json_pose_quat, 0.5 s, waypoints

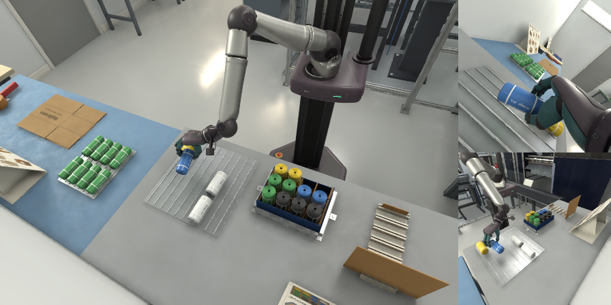R 525 -419 89, 13 -32 -94, 14 -93 33, 41, tips 15 19 124, 23 75 125, 6 75 125, -10 42 56, -22 42 51. Base. Camera 1073 85 955, -55 -31 -78, -37 92 -11
{"arm": {"position": [0.525, -0.419, 0.089], "rotation": [0.166, 0.982, 0.079, 0.051], "gripper": 0.041, "thumb": [0.015, 0.019, 0.124], "index": [0.023, 0.075, 0.125], "middle": [0.006, 0.075, 0.125], "ring": [-0.010, 0.042, 0.056], "little": [-0.022, 0.042, 0.051]}, "base": [0.000, 0.000, 0.000]}

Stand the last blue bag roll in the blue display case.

{"arm": {"position": [0.514, -0.264, 0.152], "rotation": [0.359, 0.872, 0.328, -0.054], "gripper": 0.027, "thumb": [0.018, 0.053, 0.114], "index": [0.022, 0.057, 0.121], "middle": [0.006, 0.058, 0.120]}}
